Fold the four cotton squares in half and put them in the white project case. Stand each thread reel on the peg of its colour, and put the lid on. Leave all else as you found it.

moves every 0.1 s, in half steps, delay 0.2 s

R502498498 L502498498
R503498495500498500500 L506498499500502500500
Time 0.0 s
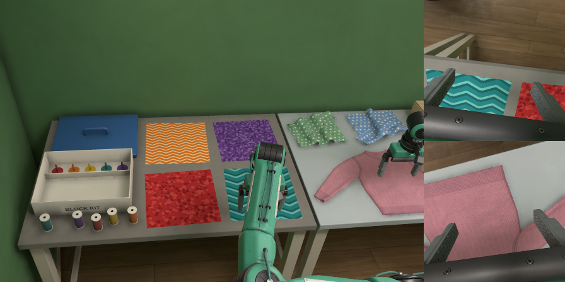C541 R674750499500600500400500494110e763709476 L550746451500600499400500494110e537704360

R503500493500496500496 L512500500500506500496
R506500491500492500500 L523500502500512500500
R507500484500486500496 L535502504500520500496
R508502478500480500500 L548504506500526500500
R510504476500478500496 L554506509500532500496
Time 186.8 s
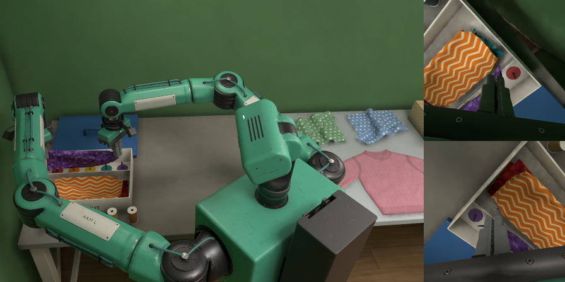C541 R432748508500600500449500414002e524687524 L373749501500600500433500574002e405702413

R504520479500502502500 L506520479500498500500
R506520477 L506518477
R506520477500502500500 L504518477
R504520477 L504520477500498500500
R504520479500502500500 L506520477
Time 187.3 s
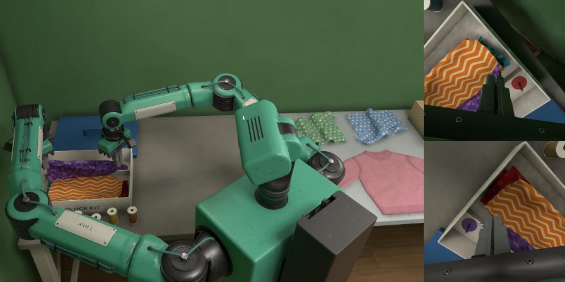C541 R433755503500600501448500415002e523689524 L373755495500600500431500573002e402704406

R504520479 L506520479500498500500
R506520479498502500500 L506520479500498500500
R506522479498504500500 L504522479500496500500
R504522479500504500500 L504522479
R504522479 L504520479500498500500
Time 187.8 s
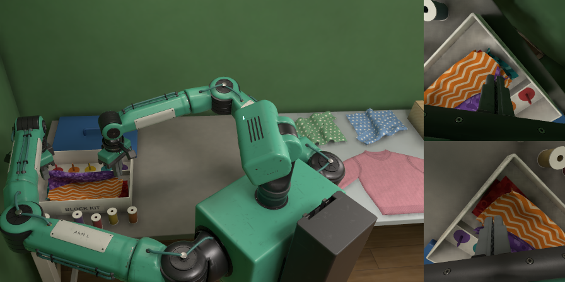C541 R433761497500600500446500416002e521692524 L374762489500600500430500572002e400708399

R505520481500502500500e490508492 L504520479500498500500
R505520483500504500500 L507520482500498500500
R503518483 L505518485500496500500
R503518485500502502500 L503518485e499506492
R505518485500504502500 L503518485500498500500e499504492
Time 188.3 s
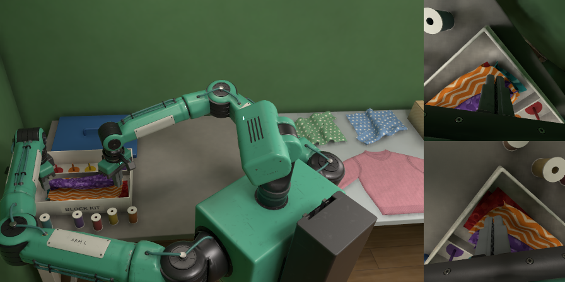C541 R434768491501600500443500418002e520694522 L375768484500600500428500570002e398711392

R505520485 L503518485500498500500
R503520485500502500500 L505518485500498500500
R502514489 L504514489500498500500
R503508493500502500500 L503508491
R503502495 L503502495
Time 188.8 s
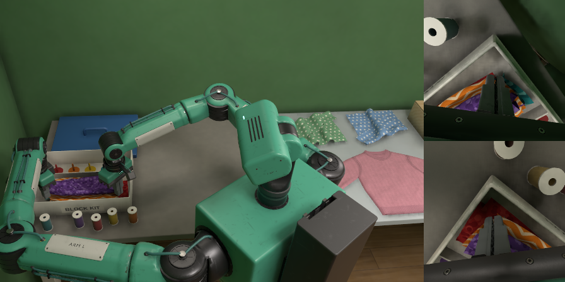C541 R434774487500600500442500419002e518697521 L375774480500600500427500568002e397713388

R504500497
R504498499
hold
hold
hold
L504496501
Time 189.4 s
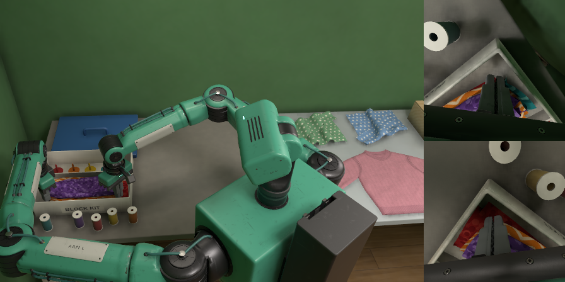C541 R434775486500600500441500419002e518698521 L375776479500600500426500568002e397713387

hold
hold
L504498499
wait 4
R502498500500500500505 L502496500500498500505
hold
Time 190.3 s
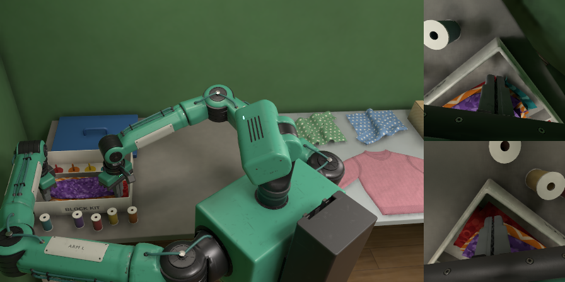C541 R434775486500600500441500419002e518698521 L376776479500600500426500568002e397713387

R504498499500500500508 L504496499500500500508
hold
R502496500500500500504 L502496500500500502504
R502488500 L502490500
R502480500 L502480500
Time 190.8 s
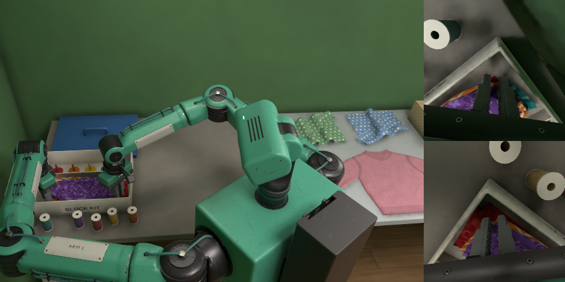C541 R434775486500600500441500419015e518698521 L376775479501600500426500567015e397713387

R504470501 L504468499
R504460501 L504460499
R507448503 L506452501
R509440506e511468502 L507446503
R512434510e511466502 L509442503
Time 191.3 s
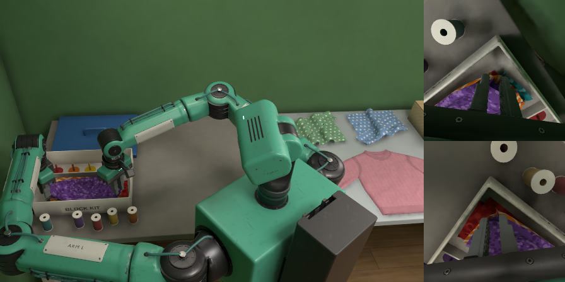C541 R434767486500600500441500419015e518695521 L376768479500600501426500567015e397711387

R520438511e518468509 L508446501500498500504e504474511
R546452518500498500500e537472528 L506460499500496500500
R570464528e559474544 L506474499500492500504
R588474535500498500500e570478551 L506484499500488500500
R594478536500496500500 L504488497500488500504
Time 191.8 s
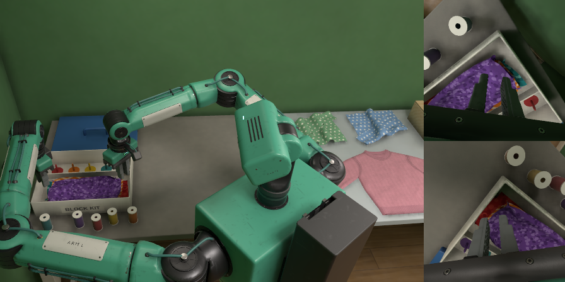C541 R442752490500600500442500419015e525685525 L377756479500600501424500565024e397705387

R596480536 L503488495500488500500
R596478536500496498500 L506488497500488500503
R598480535500496498500e589488541 L506488497500488500500
R598480537e592488536 L506488497500488500504
R596478538500496500500e593490530 L506488497500488500500
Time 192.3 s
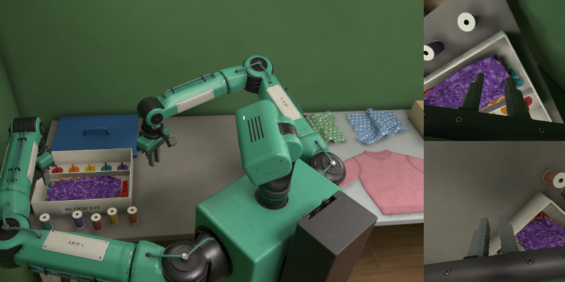C541 R467746500500600500444500417015e548680539 L377753479500600500417500556030e397704387

R598480537 L506488497500488500504
R598480537500498498500 L504488497500488500500
R596480536500496498500 L504490497500486500504
R596480536e602504512 L506490497500486500500
R591480534500498498500e596502505 L506490497500488500500
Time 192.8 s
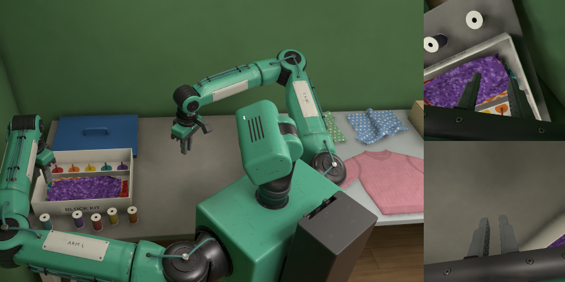C541 R493741510500600500447500415015e575677548 L378750478500600501411500545043e397703386

R574482527500498498500 L504490497500492500500
R552488519 L502494498500494500500
R524494510500498500500
R506498501
hold
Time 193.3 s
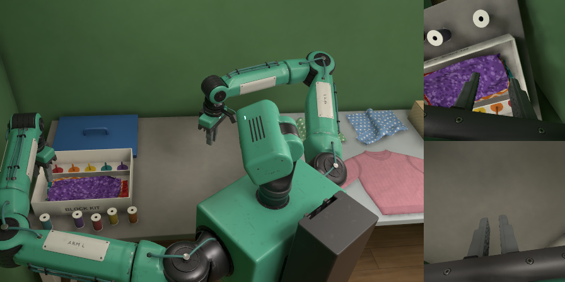C541 R513737518500600500448500414015e599679549 L379748478500600500407500537042e397702386

hold
hold
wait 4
L504496497500498500500
L506496497500496502500e502482500
L507494495500494502500e503468495
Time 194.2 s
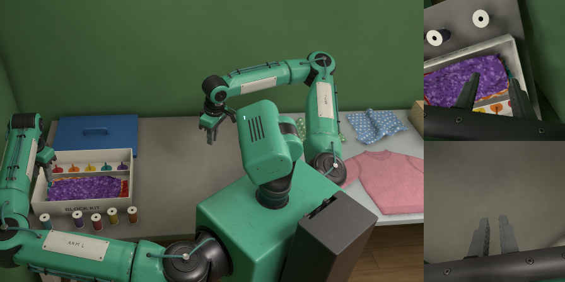C541 R513737518500600500449500414015e600679549 L378748478500600500407500537042e397702386

L508492488500490502500e503464493
L509496482501486504500e504460487
L508500474499482504500e507452481
L506502466500478502500e508448478
L505504460500474500500e511446472
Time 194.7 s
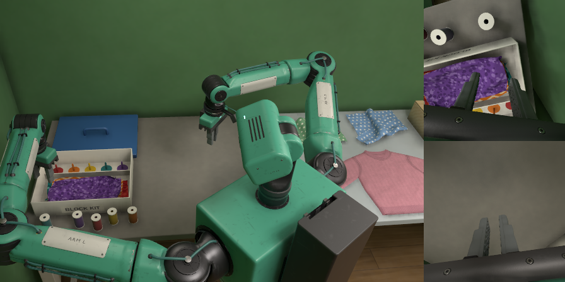C541 R513737518500600500449500414015e600679549 L380748475498600500405498530042e398694383

L504506455500472498500e511452472
L502508453501472496500e513454471
L502510453501474496500e514458473
L501508459500478498500e510470478
L500504467500482498500e507478484
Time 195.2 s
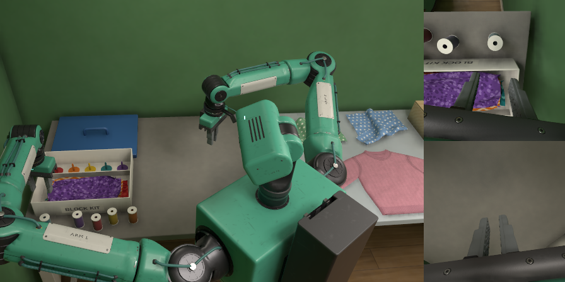C541 R513737518500600500449500414015e600679549 L380750464498600500400498505042e401680373

L502504477502488498500e506484491
L502500487500494498500
hold
L502498500500500500500
hold
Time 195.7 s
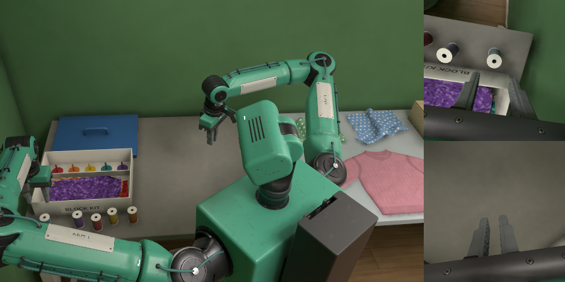C541 R513737518500600500449500414015e600679549 L380752457500600500400500490042e403674368

hold
L502512500e492518503
L504528499e486538500
L504548497e484550499
L501560496e482560501
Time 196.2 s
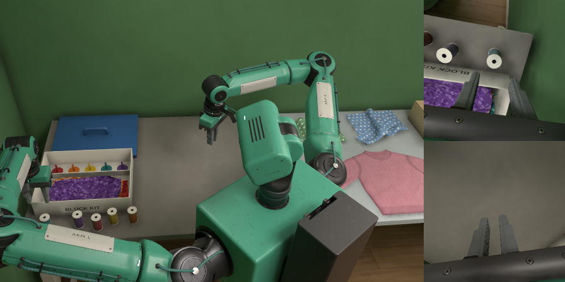C541 R513737518500600500449500414015e600679549 L380753457500600500400500490042e403675368

L502562498e485556505
L502556498
L502548498
L502540500
L504530499
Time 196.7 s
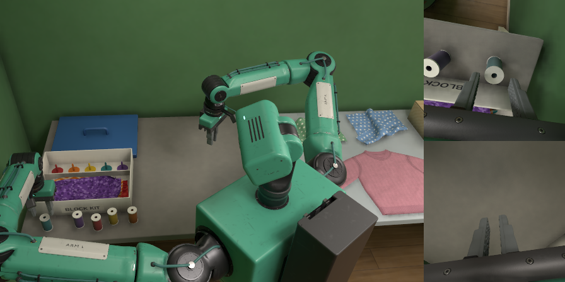C541 R513737518500600500449500414015e600679549 L380769456501600500400501490042e399688367

L502520500
hold
L502500500
hold
hold
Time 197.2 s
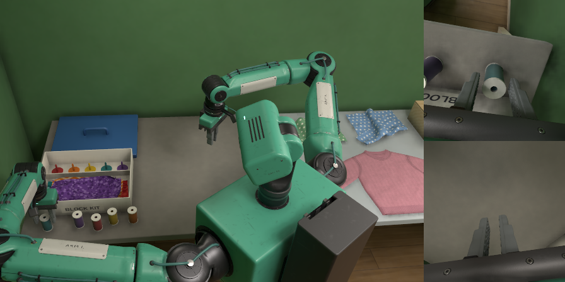C541 R513737518500600500449500414015e600679549 L381777456501600500400501490042e398692368

L502498498500500500496
hold
L502498500500500502496
hold
L502496500500500500496
hold
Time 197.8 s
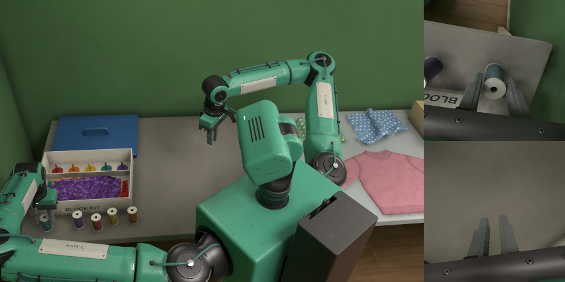C541 R513737518500600500449500414015e600679549 L381777456500600500400500491034e398692368

L502498498500500500496
hold
L502498498500500500496
L502498500
hold
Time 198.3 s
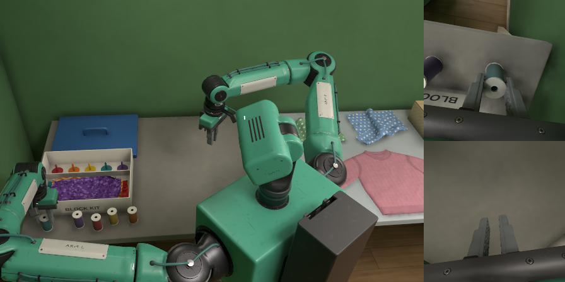C541 R513737518500600500449500414015e600679549 L381776456500600500400500491029e398692368

hold
L502490500
L502482500
L504466499
L504452501
L504440501e505476503
L507436505e507470503
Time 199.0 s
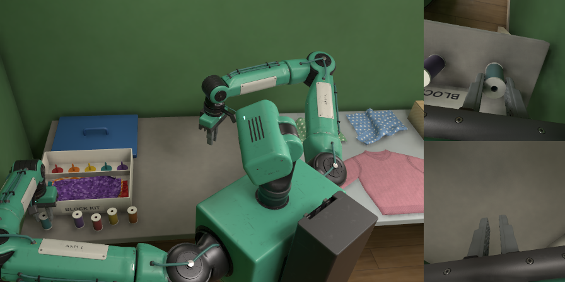C541 R513737518500600500449500414015e600679549 L381773456500600500400500491028e398691367

L510438512
L514444524
L524454542
L533466557
L539478570e507482572
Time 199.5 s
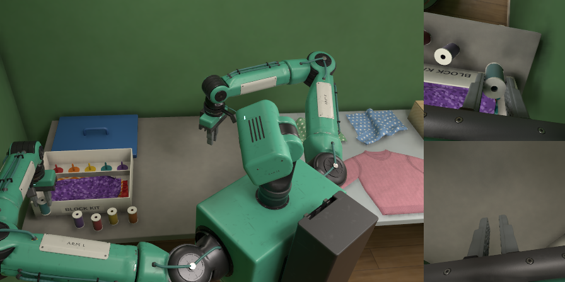C541 R513737518500600500449500414015e600679549 L382757459500600500400500491028e400684368

L542488578e510484581
L543494584e512492589
L544498586e514498589
L544500586e518500590
L546502585e522506590
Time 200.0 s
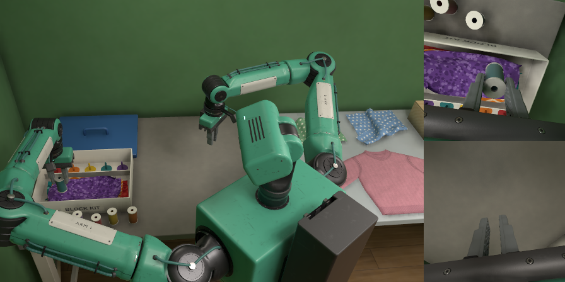C541 R513737518500600500449500414015e600679549 L393752479500600499400500491028e402680387

L544502586e526508591
L544500586e532508590
L544500586e536512589
L543502584e540516588
R500498498 L540502574e541514580
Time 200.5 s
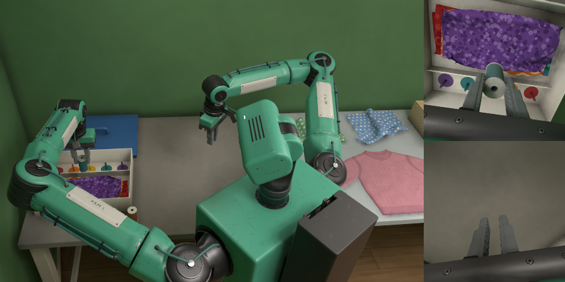C541 R513737518500600500449500414015e600679549 L405753504500600500400500491028e409680411

L534500563e536518567
L522498543e527516550
L512500524
L506498509
hold
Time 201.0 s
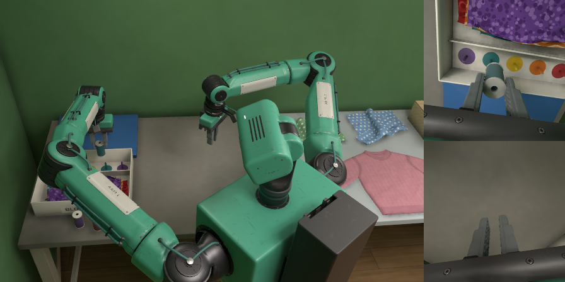C541 R513737518500600500449500414015e600679549 L414754523500600500400500491028e418683430

hold
hold
L502498498
L500498498
L499498496
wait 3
